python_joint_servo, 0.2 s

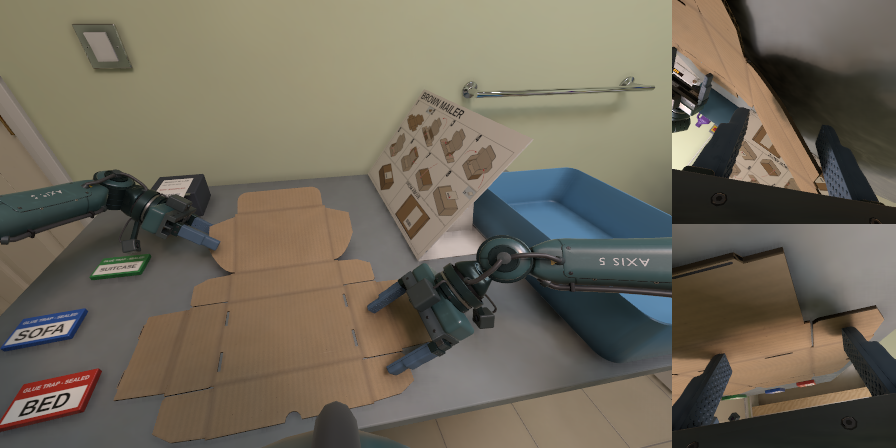R joints 97 56 -117 122 -55 37 -62, 341 -80 18, -13 71 -69, -98 -18 0, 95. L joints 90 50 -110 60 -19 79 -74, 535 253 54, -8 -85 -52, 90 16 -41, 58. Torso joints 296. Base. Head 0 38. Camera 114 0 418, 79 0 -61, 0 -100 0
right.servo_j([1.697, 0.982, -2.046, 2.126, -0.960, 0.645, -1.081])
right.gripper.move(0.095)
left.servo_j([1.575, 0.866, -1.921, 1.043, -0.335, 1.375, -1.299])
left.gripper.move(0.058)
torso.move(0.296)
base.move(0.000, 0.000, 0.000)
head.move(0.000, 0.658)

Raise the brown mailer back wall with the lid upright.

right.servo_j([1.687, 0.956, -2.084, 2.116, -1.015, 0.622, -1.058])
left.servo_j([1.656, 0.934, -1.919, 1.183, -0.398, 1.319, -1.248])
torso.move(0.295)
